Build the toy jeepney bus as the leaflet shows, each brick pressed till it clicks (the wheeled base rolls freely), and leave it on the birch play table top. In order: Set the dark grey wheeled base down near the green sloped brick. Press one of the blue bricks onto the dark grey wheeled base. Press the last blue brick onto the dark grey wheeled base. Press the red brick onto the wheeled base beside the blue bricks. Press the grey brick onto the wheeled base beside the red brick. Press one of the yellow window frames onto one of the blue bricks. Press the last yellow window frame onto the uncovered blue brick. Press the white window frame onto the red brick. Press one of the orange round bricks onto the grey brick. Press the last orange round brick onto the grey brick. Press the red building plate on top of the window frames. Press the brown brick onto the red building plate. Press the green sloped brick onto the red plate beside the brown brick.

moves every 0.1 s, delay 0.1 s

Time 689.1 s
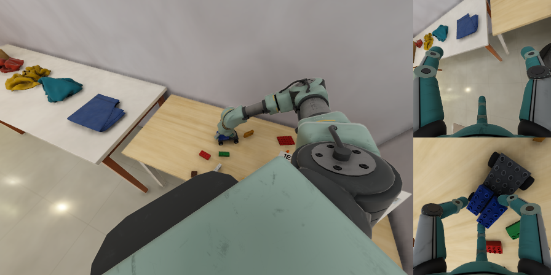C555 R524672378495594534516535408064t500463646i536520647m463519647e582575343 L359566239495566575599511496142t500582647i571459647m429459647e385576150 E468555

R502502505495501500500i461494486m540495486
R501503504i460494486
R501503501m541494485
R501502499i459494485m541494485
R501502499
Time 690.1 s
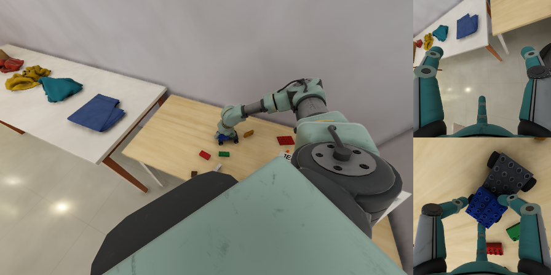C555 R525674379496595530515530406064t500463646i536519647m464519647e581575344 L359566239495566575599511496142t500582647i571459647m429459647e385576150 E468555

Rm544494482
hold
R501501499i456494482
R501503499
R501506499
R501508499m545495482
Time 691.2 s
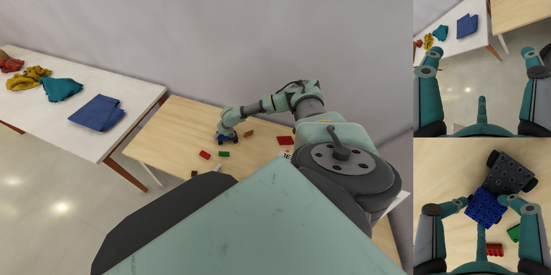C555 R524676380495595530515530406063t500463646i536519646m464519646e580577345 L359566239495566575599511496142t500582647i571459647m429459647e384576151 E468555

R503506500m545497482
R503503500m546497482
R503500500i455497482
R502499500m546497482
hold
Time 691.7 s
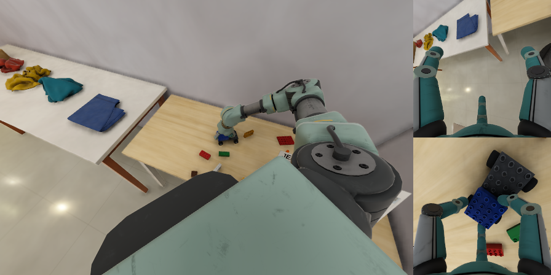C555 R524675380496596529515530406064t500463646i536520646m464520646e580576344 L359566239495566575599511496142t500582647i571459647m429459647e384576150 E468555

R501499500i454497482
hold
hold
Rm546496482
Rt500491501i460500485m540501485
R501500500t500483501i467505489m533506489
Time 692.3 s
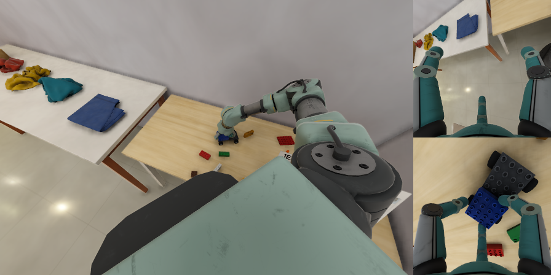C555 R525675380496595530515530406068t500458647i536522647m464522647e580576344 L359566239495566575599511496142t500582647i571459647m429459647e385576150 E468555

R500500501i469506490m531507490
R500500500i470506491m530506491
R500500500i472504492m528505492
R501500500i473504492m527505492
Rt500497499i477503494m523503494
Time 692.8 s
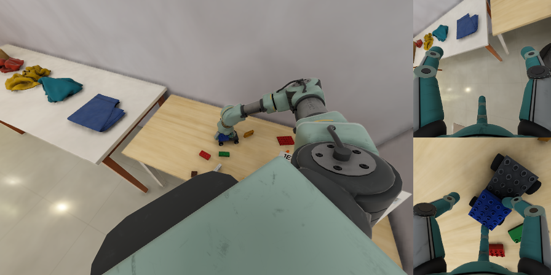C555 R524675381496595530515530406084t500446647i537531646m464531646e580576344 L359566239495566575599511496142t500582647i571459647m429459647e385576150 E468555

Ri479502495m521502495
Ri481501497m519500497
Rt500499500i483500497m517500497
Ri485500498m515500498
Ri487500499m512500499
Ri489500499m510500499
Ri491500499m508500499
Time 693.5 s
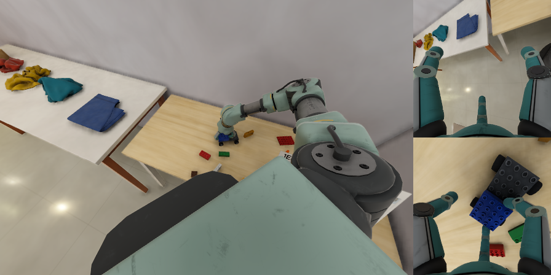C555 R524674381496595530515530406087t500443646i537531646m463532646e580576344 L359566239495566575599511496142t500582647i571459647m429459647e385576150 E468555

Ri493500500m506500500
Ri495500500m504500500
Ri497500500m503500500
Ri499500501m501500501
Ri501500501m499500501
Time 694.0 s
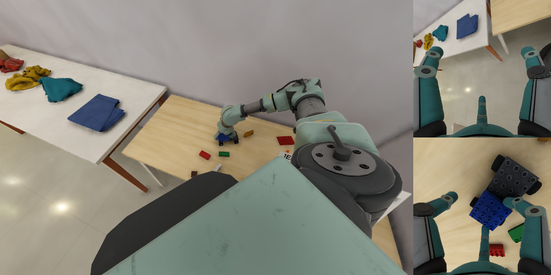C555 R524675381496595530515530406087t500443646i538531646m462531646e580576344 L359566239495566575599511496142t500582647i571459647m429459647e385576150 E468555

Ri503501501m497500501
R500500500i504500500m496500500
Ri506500500m493499500
Ri507500500m492498499
Ri507499500m493498500
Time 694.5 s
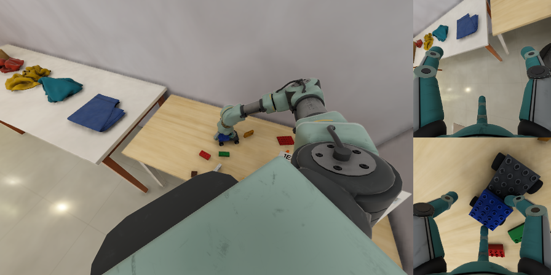C555 R524675381496595530515530406095t500443646i545530647m454529647e580576344 L359566239495566575599511496142t500582647i571459647m429459647e385576150 E468555

Ri505498500
hold
R501496499
R501492499
R501486500t500506501i497498500m504498500
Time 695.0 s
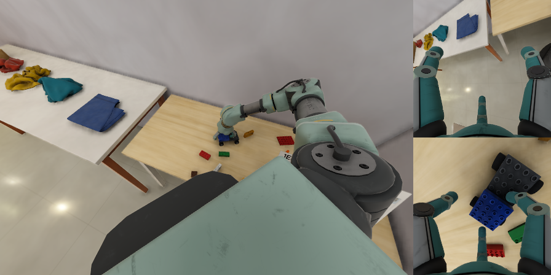C555 R524674381496595530515530406098t500443646i549528647m451529647e580576344 L359566239495566575599511496142t500582647i571459647m429459647e385576150 E468555

R501482500
R502482495501500500500t500505500i496498500
R504488486505501501500i496498500m504498500
R504494480507501502500t500501500i496497500m504497500
R504498483506501502500t500504500i496497500
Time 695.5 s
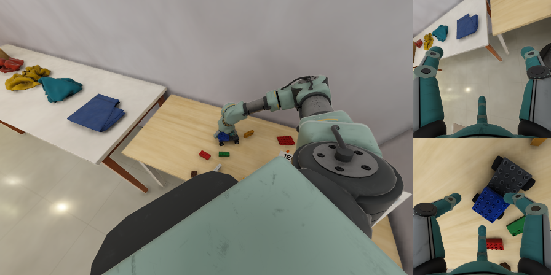C555 R525669377495594534514534407086t500449647i544526647m456526647e584573343 L359566239495566575599511496142t500582647i571459647m429459647e385576150 E468555

Ri496497500m504497500
Rt500505500i496498500m504497500
Rt500505500i496498500m504498500
Rt500505500i496498500m504498500
Rt500505500i495497500m505498500
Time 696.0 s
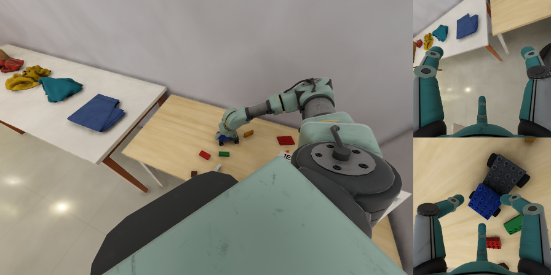C555 R525668376494593537513537408073t500456647i538522647m461522647e586574342 L359566239495566575599511496142t500582647i571459647m429459647e384576150 E468555

Rt500505500m505497500
R502499499t500505500i495497500m505497500
Rt500505500i495497500m505497500
Rt500506500i495497500m505497500
Rt500506500i495497500m505497500
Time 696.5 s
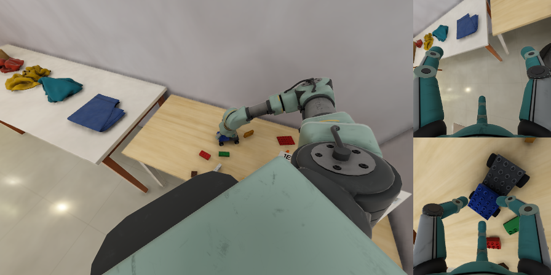C555 R526669375494593537513537408055t500465647i531518647m469518647e586574342 L359566239495566575599511496142t500582647i571459647m429459647e384576150 E468555

Rt500506500i495497500m505497500
Rt500506500i495497500m505497500
Rt500506500i495497500m505497500
Rt500506500i495497500m505497500
Rt500506500i495497500m505497500
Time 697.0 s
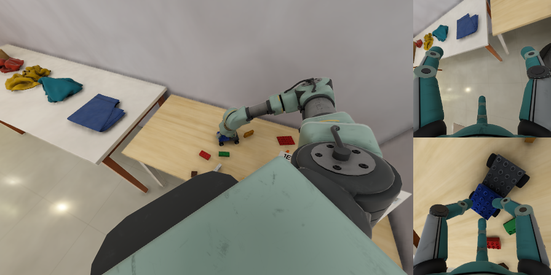C555 R526669375494593537513537408038t500474647i524514647m476514647e586574342 L359566239495566575599511496142t500582647i571459647m429459647e384576150 E468555

Rt500506500i495497500m505497500
Rt500506500i495497500m505497500
Rt500506500i495497500m505497500
R501500499t500506500i495497500m505497500
R501501499t500506500i495497500m505497500
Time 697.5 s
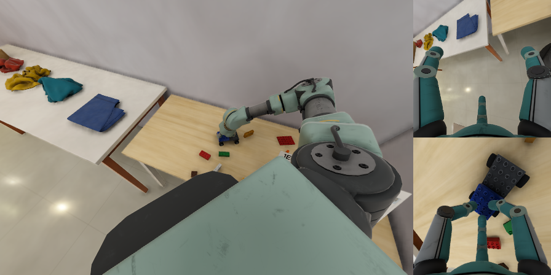C555 R526669375494593537513537408023t500483647i518510647m482510647e586574342 L359566239495566575599511496142t500582647i571459647m429459647e384576150 E468555

R501502498t500506500i495497500m505497500
Rt500506500i495497500m505497500
R501501498t500506499i494497499m506497499
R501501498t500506499i494497499m506497499
R502501498501499500500t500505500i495497500m505497500
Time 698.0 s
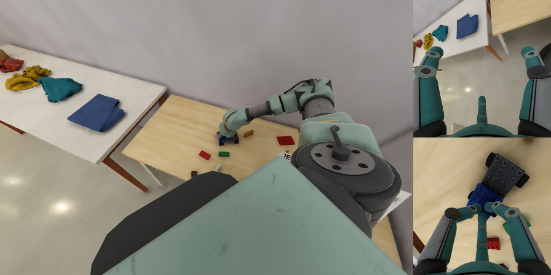C555 R526670375494593537513537408005t500492646i510506647m490506647e586574342 L359566239495566575599511496142t500582647i571459647m429459647e384576150 E468555

R502501498t500504500i496497500m504497500
R502501498i495497500m504497500
R501502498i497498498m503498498
R501504498t500505498i494496497m506496497
R500506499i494496496e494501503
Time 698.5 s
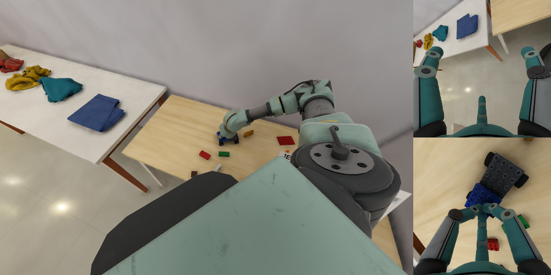C555 R526671374494593537514538408000t500494647i507504647m493504647e586575341 L359566239495566575599511496142t500582647i571459647m429459647e384576150 E468555

R501508500
R500508500
R501510500
R501512500
R503515501
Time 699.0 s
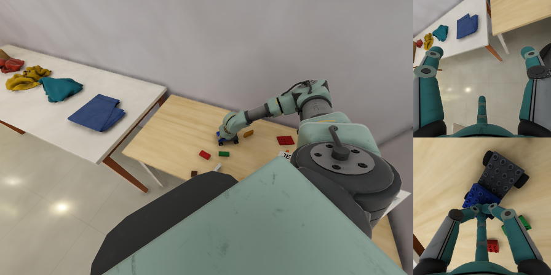C555 R525673375494592538514539409000t500493648i506503646m493502646e584576343 L358566239495566575599511496142t500582647i571459647m429459647e384576151 E468555

R503517501i496499499m505499498
R504519502t500506497m505500498
R504519502t500512494i491496496m511497494
Rt500522486i480490486m523491484
R504515503t500531479i471485476m532485473
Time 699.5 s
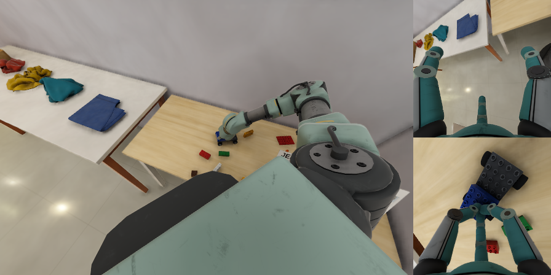C555 R525674376493592539514539409000t500491648i504500643m493500645e584577344 L359566240495566575599511496142t500582647i571459647m429459647e384576152 E468555

R504509503t500531479
R504505502i472485477
R504501502
R503498502
R502496501i472484476m532485472
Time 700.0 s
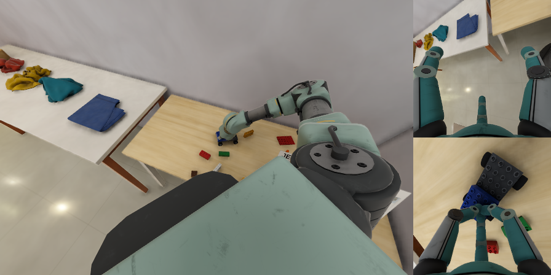C555 R526673375494592538514538409000t500493647i503502643m493501645e584576342 L359566239495566575599511496142t500582647i571459647m429459647e384575150 E468555

R501493500
R501491499i472483475
R501487499m532484472
R501485499
R501483500t500524483i475485479m528486477
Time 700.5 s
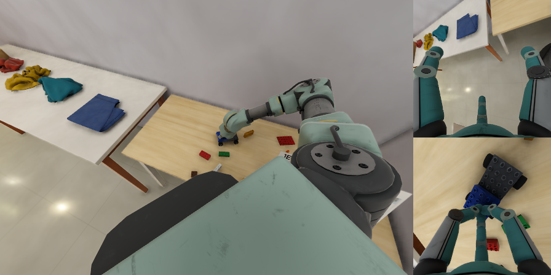C555 R526669374494593537514538409000t500494647i503502644m493501646e586574342 L359566239495566575599511496142t500582647i571459647m429459647e384576150 E468555

R501483499t500510492i490493492m514494490
R501487500t500495498i506503501m498504499
R500492499t500490500i511506503m492507501
Ri511506503
Rt500494501
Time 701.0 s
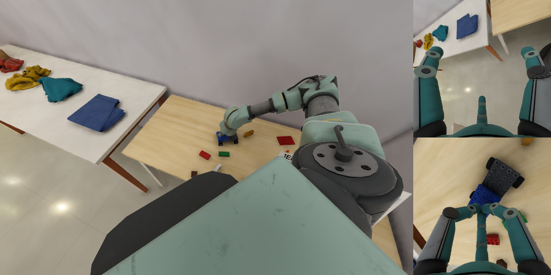C555 R526665374494593537514538409012t500485647i512506646m488506646e587571342 L359566239495566575599511496142t500582647i571459647m429459647e384576150 E468555

Ri503502501
hold
R499494497501502500500t500492500i507505500m493505500
R495487494503505500500t500484500i514509500m486509500
R488484487507510500500t500477500i521512500m479512500
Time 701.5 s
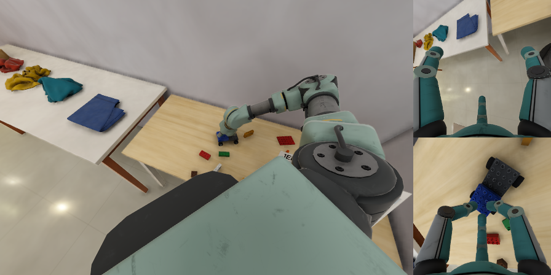C555 R525663374495592539512539409030t500476647i520512647m480511647e587571342 L359566239495566575599511496142t500582647i571459647m429459647e384576150 E468555

R481487480510515500500t500474500i524514500m476514500
R476494475512518500500t500479500i519511500m480511500
R474499474513519500500
R473503473514519499500
R474505474514520498500
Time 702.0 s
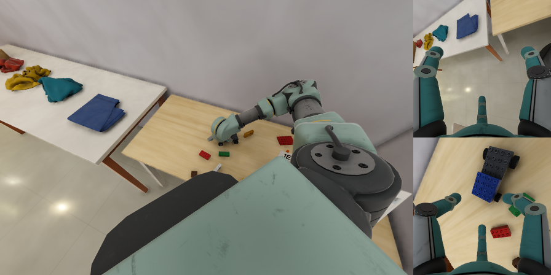C555 R516661364507584553490554416087t500448647i544526647m455526647e574580345 L359566239495566575599511496142t500582647i571459647m429459647e384576150 E468555

R474508474514520498500
R475510475513520497500
R475513476513519496500e435536491
R476515477513519495500e432530489
R479519480512517495500e434520489
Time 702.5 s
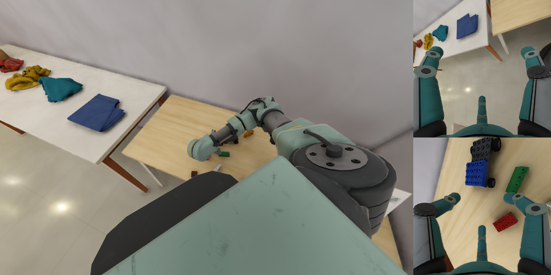C555 R505666354529572563471570434088t500448647i545526647m455526647e547596343 L359566239495566575599511496142t500582647i571459647m429459647e385576150 E468555

R484522485509514496500e445515488
R491518491506509497500
R497510496503505499500
R501503498
hold
